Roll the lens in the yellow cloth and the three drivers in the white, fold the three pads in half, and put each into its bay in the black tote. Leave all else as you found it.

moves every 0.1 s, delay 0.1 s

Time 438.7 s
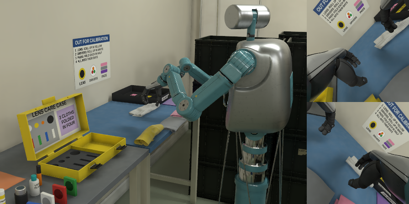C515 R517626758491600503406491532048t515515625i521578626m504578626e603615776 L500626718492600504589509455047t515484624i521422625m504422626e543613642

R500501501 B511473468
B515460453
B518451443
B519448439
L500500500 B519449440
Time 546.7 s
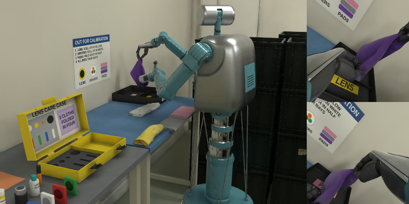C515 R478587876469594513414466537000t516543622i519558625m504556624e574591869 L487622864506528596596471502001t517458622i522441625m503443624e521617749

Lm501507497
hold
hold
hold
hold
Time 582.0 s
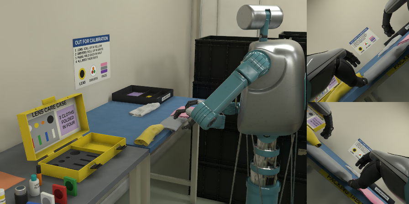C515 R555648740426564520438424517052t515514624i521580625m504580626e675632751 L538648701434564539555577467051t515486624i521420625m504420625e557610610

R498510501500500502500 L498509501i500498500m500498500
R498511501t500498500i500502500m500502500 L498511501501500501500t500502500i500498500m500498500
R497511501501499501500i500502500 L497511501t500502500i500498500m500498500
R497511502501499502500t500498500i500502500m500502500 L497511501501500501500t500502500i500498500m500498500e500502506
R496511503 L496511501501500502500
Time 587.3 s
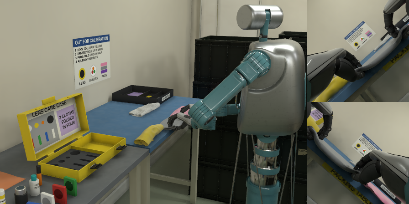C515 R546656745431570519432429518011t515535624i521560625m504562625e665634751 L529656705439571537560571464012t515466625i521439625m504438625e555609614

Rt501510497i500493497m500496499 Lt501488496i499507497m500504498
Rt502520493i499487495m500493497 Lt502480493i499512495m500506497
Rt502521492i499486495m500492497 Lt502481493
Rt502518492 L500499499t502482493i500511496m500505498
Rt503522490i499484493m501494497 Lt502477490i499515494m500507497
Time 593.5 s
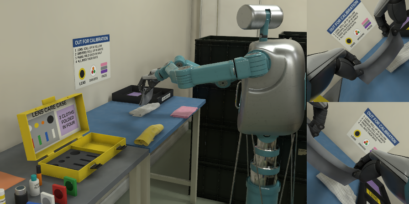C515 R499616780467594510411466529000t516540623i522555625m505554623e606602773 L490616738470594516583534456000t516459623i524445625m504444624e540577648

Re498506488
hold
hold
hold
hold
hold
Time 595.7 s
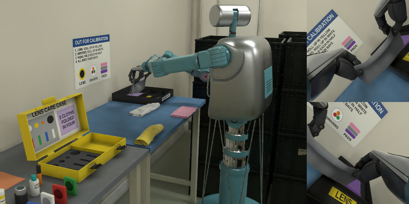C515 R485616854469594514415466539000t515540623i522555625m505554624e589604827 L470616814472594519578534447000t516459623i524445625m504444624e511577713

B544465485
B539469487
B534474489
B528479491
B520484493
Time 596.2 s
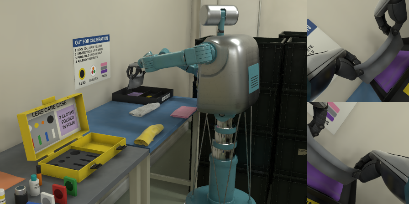C515 R481616888470594515417466544000t515540623i522555625m505554624e584604856 L464616848473594521575534443000t516459623i524445625m504444624e499577747

B513490495
B505496498
hold
hold
hold
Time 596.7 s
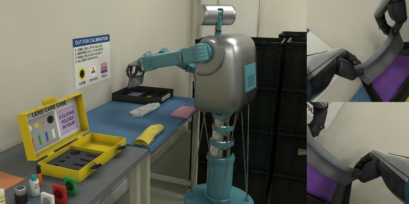C515 R481616894470594516417466545000t515540623i522555625m505554624e582604864 L463616854473594521574534442000t516459623i524445625m504444624e496577757

hold
hold
hold
hold
hold
hold
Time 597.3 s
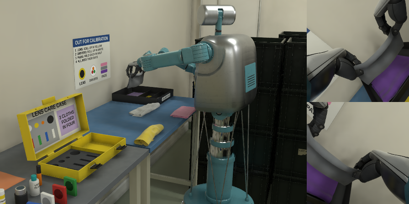C515 R481616894470594516417466545000t515540623i522555625m505554624e582604864 L463616855473594521574534442000t516459623i524445625m504444624e496577756

hold
hold
hold
hold
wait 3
R496502501 L496502501
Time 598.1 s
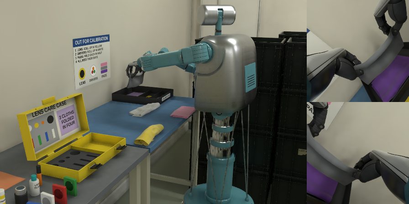C515 R481616894470594516417466545000t515540623i522555625m505554624e582604864 L463616855473594521574534442000t516459623i524445625m504444624e496577756

R491504503501500501500e497495503 L492504502501500501500
R488506504501500502500e497492505 L488506503501500502500
R487507505501500502500e495492502 L487508504501500502500
R486507505501500503500 L486508504502500502500
R485510504502500502500 L485510504502500502500
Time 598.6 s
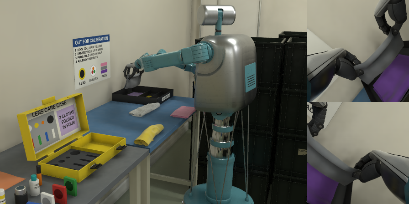C515 R475618896467593517418463544000t515540623i522555625m505554624e580601865 L458618856471593522573537443000t516459623i524445625m504444624e497578758

R485510504502500502500 L485510504502500502500
R486510504502500503500 L486510504502500502500
R488510505 L488510504502500502500
R490510504501500502500 L490510503501500502500t502475488
R492511503501500503500 L492511503501500502500
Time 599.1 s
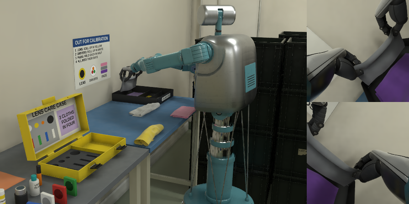C515 R468624899464591520420459543000t515540623i522555625m505554624e575597862 L450624859468591526572541444000t516459623i524445625m504444624e500580761

R493512503501500503500 L493512503502500502500
R494512503501500502500 L494512503502500502500
R494512502501500502500 L494513502501500502500
R495513502501500502500 L495514502501500502500
R496513502 L496513502501500502500
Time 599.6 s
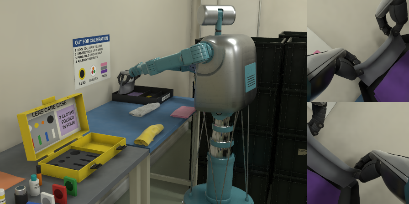C515 R464630900460589521422455542000t515540623i522555625m505554624e572595859 L447631860465589528570545445000t516459623i524445625m504444624e504584765

R497512502501500501500 L497511501
R498511501 L498511500501500501500
R500510500 L500510500500500500500
R502508500500500499500 L502508500499500499500
R504508499499500497500 L503507499498500498500
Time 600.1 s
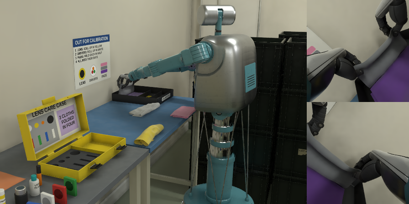C515 R463636901459589522422453542000t515540623i522555625m505554624e569592857 L446636861464589528570546445000t516459623i524445625m504444625e507587768

R504507498498500496500 L504507498498500496500
R504506498497500496500 L504507498497500496500
R505506498497500496500 L504506498497500496500
R505506498498500496500 L505506498497500496500
R505507498498500496500 L505506498497500497500
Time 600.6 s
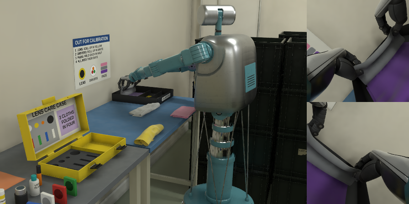C515 R465640900465592518419461544000t515540623i522555625m505554624e569592857 L448640860469592524573539443000t516459623i524445625m504444624e508587769

R505506498498500496500 L505506498497500497500
R505506499498500496500 L505506498497500496500
R505506498498500496500 L506506498497500496500
R505506497498500496500 L506506498498500497500
R506506498498500496500 L505506498498500497500
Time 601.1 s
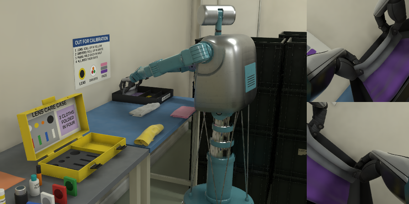C515 R468644898472595515416468545000t515540623i522555625m505554624e569593857 L451644858475595519575531442000t516459623i524445625m504444624e509587769

R505505498498500497500 L505505498497500497500
R505505498498500497500 L506504498497500497500m500508496
R506505498498500496500 L506504498498500497500
R506505498498500496500 L505505497498500497500i496516493
R506505497498500496500 L506505497497500496500
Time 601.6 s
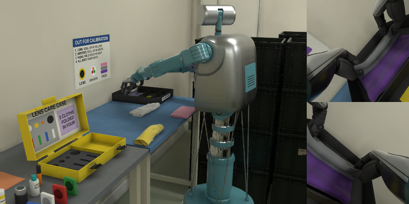C515 R472646897478597512415476546000t515540623i522555624m505554623e570594858 L454646857480597515576525440000t516459623i524445625m503445624e509587769

R506505497498500496500 L506505498497500496500
R506504498498500497500 L506504498498500497500
R505503499499500497500 L505504497498500497500e498497499
R505504499499500497500 L504503498498500498500
R504503498499500498500 L503502499498500498500
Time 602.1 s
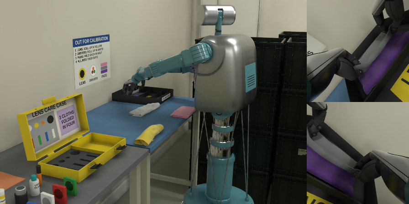C515 R475649896484598509413482546000t515540623i522554624m505554623e571595858 L458649856486598511578518440000t515459623i522445625m503445624e509587769

R503502499499500498500 L503503499
hold
R500500500 L500500499
hold
hold
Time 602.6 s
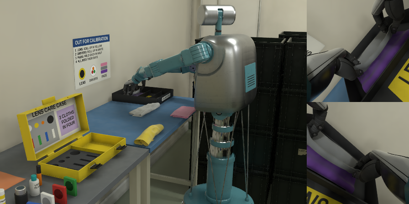C515 R476650895486599507413485547000t515540623i522554624m505554623e572596858 L459650855488599510578516439000t515459623i522445625m503445624e509587770

hold
hold
L500500499
hold
L500501499
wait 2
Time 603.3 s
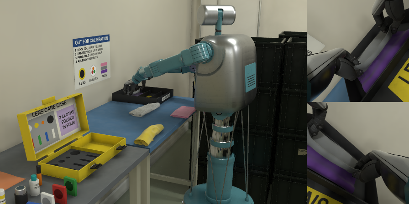C515 R476650895486599507413484547000t515540623i522554624m505554623e572596858 L459650855488599510578516439000t515459623i522445625m503445624e509587769

hold
R501500500 L501500499
R502501499500500499500i498484493 L502500499499500499500
R503501499499500499500t502519492i498488495m500496498 L503501499t502481492i498513495m501505498
R503500499499500499500t501506498i498497499m500501501 L503500499t501495499i499504499m501500500
R502500499t500497501i499503501m499504502 L503500498t500505501i500498500m501497501
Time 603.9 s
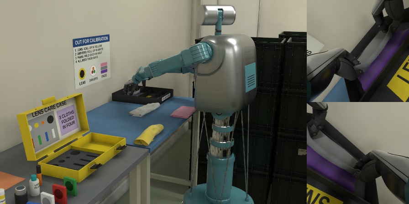C515 R476650895487599507413485547000t516540623i522554624m505554623e572596858 L459650855488599509578515439000t515459623i521445625m503445624e508587769

R502500499t500494501i500505501m499505502 L502500498t500506501i501497500m501497501
R503500499t500492501i500507501m499507501 L502500499500500499500t500509501i500494500m500494501
R503499499t500495500i500504500m500503500 L503499500t500506500i500496500m500497500
R502499499t500494500i500505500m500505500 L503499500t500506500i500494500m500495500
R502498499t500499500i500501500m500501500 L503498499t500501500i500499500m500499500
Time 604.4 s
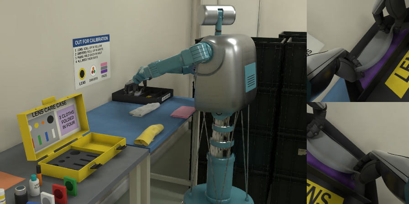C515 R478650894488599507413486547014t515532625i521561626m504561625e574599859 L461650854489599509578514439015t515468625i521439625m504439626e507588767

R503498498t500496500i500505500m500505500 L503498498t500504500i500496500m500495500
R503497498t500498500i500502500m500502500 L503497498t500502500i500498500m500497500
R504496498t500495500i500505500m500505500 L504496499t500505500i500495500m500494500
R504495499t500498500i500501500m500501500 L504494499t500502500i500498500m500498500
R504494499t500495500i500505500m500505500 L504493498t500505500i500495500m500496500
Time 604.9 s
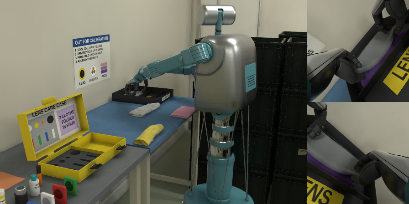C515 R480648893488599507413486547023t515528624i521566626m504566625e577601860 L463648853489599509578514439024t515473625i521434625m504433625e505588765

R504493498t501499500i500501500m500502500 L504493498t500502500i500498500m500499500
R504491498t501495500i500505500m500505500 L504492498t500504500i500496500m500496500
R504489498t500498500i500501500m500501500 L504490498t500502500i500498500m500498500
R504488498t500495500i500505500m500504500 L504487498t500504500i500496500m500496500
R505486498t500498500i500502500m500501500 L505485499t501502500i500498500m500498500
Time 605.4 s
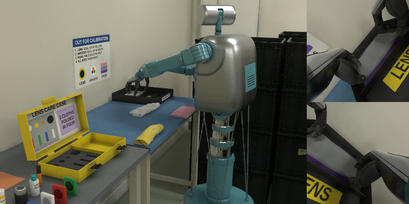C515 R482644893488599507413486547033t515523624i521571626m504571625e579603861 L465644852489599509578514439034t515477625i521429625m504429625e503587762

R505484498t500496500i500504500m500504500 L504484498t501504500i500497500m500496500
R504484498t500498500i500501500m500502500 L504484498t500502500m500498500
R503485498t500497500i500503500m501503500 L504485498t500503500i500497500m500497500
R503486499i500501500 L503486499
R503488500t500498500i500502500m500502500 L502488499t500502500
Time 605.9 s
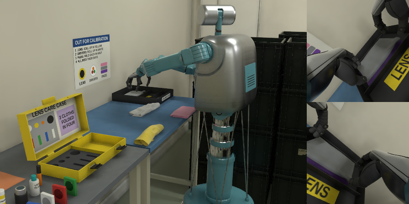C515 R484636891488599507413486547041t515519624i521575626m504575626e581604863 L467636851489599509578514439041t515481625i521425625m504425626e500584759

R502491500 L502492499e497493499
R501495500 L502496500
hold
hold
hold
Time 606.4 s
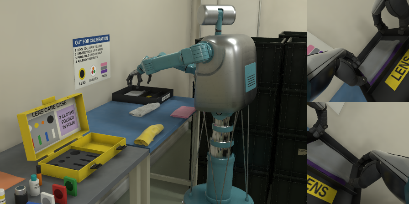C515 R485632891488599507413486547045t515517624i521576626m504577626e582603864 L468632851489599509578514439044t515483625i521424625m504423626e499581758

B498502501
B495507504
B490514508
B485521511
B480528515
B475534519
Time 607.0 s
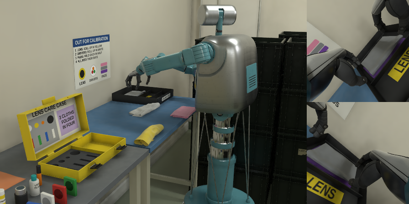C515 R482632882488599506412486545045t515517624i521576626m504577626e580603856 L466632841489599508579514441044t515483625i521424625m504423626e499581749

B471540522
B468544524
B465548526
B462550528
B460552529
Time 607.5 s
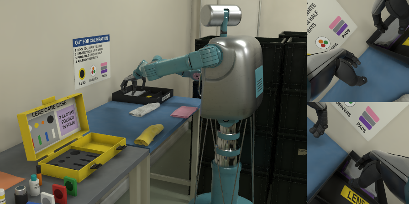C515 R475632842487599505408486537045t515517624i521576626m504577626e574603825 L462632800488599508584514448044t515483625i521424625m504423626e503581711

B460554530
B460554530
B461553530
B462551529
B464548527
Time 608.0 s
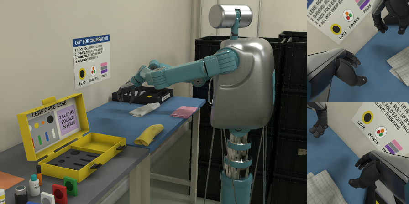C515 R470632788487599504404486526045t515517624i521576626m504577626e570603783 L462632745488599506590514458044t515483625i521424625m504423626e513581662

B467545525
B470540522
B474535519
L500500501 B479530516
R500501501 B484523513
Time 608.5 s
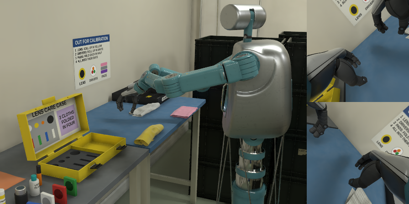C515 R471632745486599503402486517045t515517624i521576626m504577626e571603750 L468632702487599505593514467044t515483625i521424625m504423626e526581624

B488516509
B493509505
hold
hold
R502500496500501500500t500499500i500501500m500501500 L499497491500500501500
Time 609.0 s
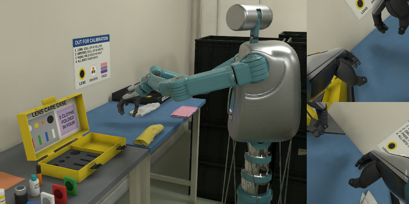C515 R472632731486599502402486514045t515517624i521576626m504577626e572603739 L470632688487599505594514470044t515483625i521424625m504423626e531581611

R506499490500502499500t500498500i500502500m500502500e502502500 L500492479
R508498484500503499500t500495500i500505500m500504500e502502499 L501489469501501502500
R508498483500503499500t500498500i500502500m500501500e501502499 L502487466501501502500
R510499480499503498500t500494500i500506500m500506500e501504496 L502487463501501502500
R512499479499504498500t500498500i500502500m500502500e501505494 L503487460501501502500
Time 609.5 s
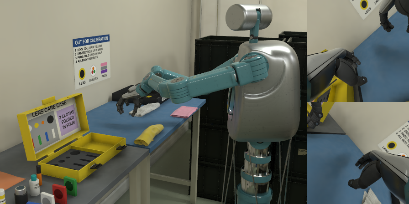C515 R475631726487599502402487518051t515514624i522580626m504580626e573605739 L470628677484598506593517469044t515483625i521423625m504423626e529581598

R512499476500504498500t500493500i500507500m500507500e501503495 L504488458500500503500
R512499477500503498500t501498500i500502500m500502500e499500497 L505489458500500503500
R511500478499503498500t501493500i500506500m500506500e499501495 L506492461501501502500
R511500478499504498500t500497500i500502500m500502500 L508495464501501502500
R511501477500503498500t500494500i500505500m500505500 L510498465501500502500
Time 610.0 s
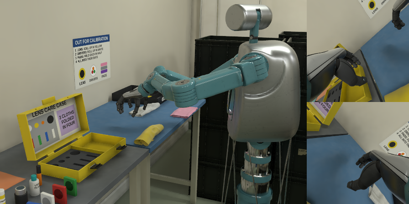C515 R481631714491600502403490524063t515508625i522586626m504586626e574606736 L472621655478597508592523468044t515483625i521423625m504423626e533578575

R511501476500503498500t500497500i500503500 L512500465501499503500
R512502475499503498500t500496500i500504500m500504500 L514501465501499503500
R512503474499503498500t500497500m500503500 L517501465501500503500
R512505473500503498500t500497500i499503500m500503500 L518500465501500503500
R512505472500503498500t500497500i499503500m500503500 L518500466501499502500e524491470
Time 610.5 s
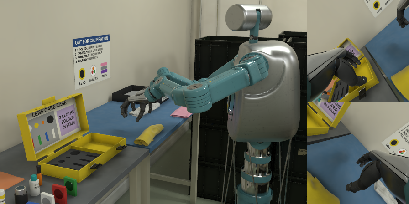C515 R488632701494600501405494530075t515502625i522592626m504592626e574609728 L479621636473596510591529469044t515483625i521423625m504423626e543578556

R512505472499503498500e497498490 L517501469500499502500
R512505473499503498500t500498500i500502500m500503500e494494496 L515500474500500502500
R511506476499503498500e493493496 L512501480501500502500
R511506477499503498500t500498500i500502500e494493494 L509500485
R510505479499503498500e494493494 L505500492
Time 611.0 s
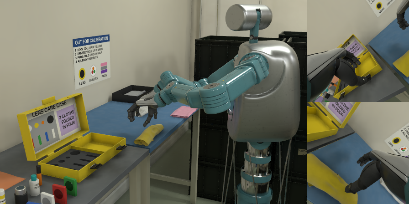C515 R494635686497600501407497536083t515498625i521596626m504596626e572608723 L487621621468594511589534470044t515483625i521423625m504423626e556574542

R508504481e494493495
R506504486500501499500e495495496
R504503490500501499500e496496497
L500500500
R501500498
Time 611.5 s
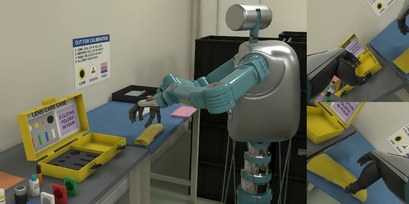C515 R498637677500600500408499539085t515497625i521597626m504596626e570605721 L489621619468594511589534470044t515483625i521423625m504423626e558573540

hold
R500500500
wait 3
R500500499
hold
hold
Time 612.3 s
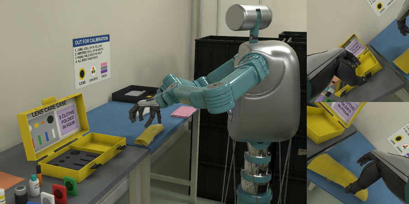C515 R498637677500600500408500539085t515497625i521597626m504596626e569605721 L489621619468594511589534470044t515483625i521423625m504423626e558573540

hold
R500505500
R501510500t500501500i500499500e500500504
R501513500500500501500t500503501m501499500e499497507
R500514500t500501500e498497507
R500515500501500501500t500502500e500500503
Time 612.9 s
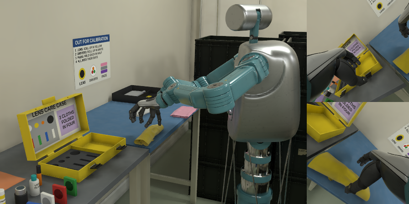C515 R499641677499600500408499539084t515498625i521596626m504596626e569604722 L489621619468594511589534470044t515483625i521423625m504423626e558573540

R501516500501500501500t500505501i500498501m500499500
R501515500500500502500t500499500i500500499m500500499
R501514500500500502500t500503500i500498500m500499500
R501513500501500502500t500497499i500502499m500499500
R501511499t500501499i500497500m500496500
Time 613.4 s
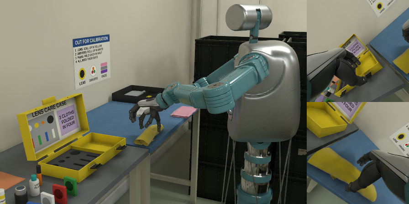C515 R499649677497600501408496539080t515500625i521595626m504595625e571606723 L489621619468594511589534470044t515483625i521423625m504423626e558573540

R500508499t500502500
R500506500500500501500t500504500i500496500m500495500
R500505500501500502500t500504500i500496500m500496500
R501504500i500496500
Rt500499500i501500500m500499500
